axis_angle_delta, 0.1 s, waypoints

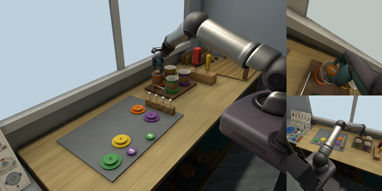R 803 -47 126, 0 0 -100, 100 2 0, 24, tips 15 19 124, 15 70 126, 7 45 63, -10 42 56, -22 42 51. Base. Camera -215 655 645, 76 -43 -49, -52 -85 -5

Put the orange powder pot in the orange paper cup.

position: 0.0 0.0 0.0; rotation: -0.37 -0.29 0.88 0.2; gripper: 0.9; thumb: 0.0 0.9 -0.1; index: 0.1 -1.0 -0.2; middle: 0.0 -0.1 0.1; ring: 0.0 0.1 0.0; little: 0.0 0.0 0.0
base: 0.0 0.0 0.0
